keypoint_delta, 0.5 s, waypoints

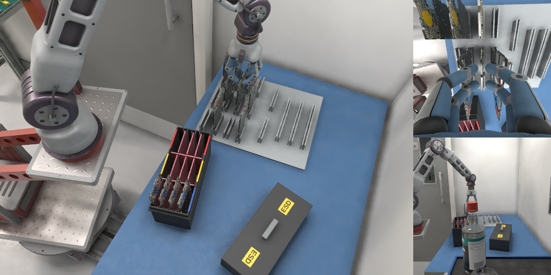R 111 748 715, 0 100 0, 93 0 -36, 12, tips 18 -14 147, 18 14 146, -18 14 147, -18 -14 147. Base. Camera 916, 0 84 54, 100 0 0

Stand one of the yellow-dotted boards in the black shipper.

R500513500504500498496500501t500502500i500499500m500498500r500502500
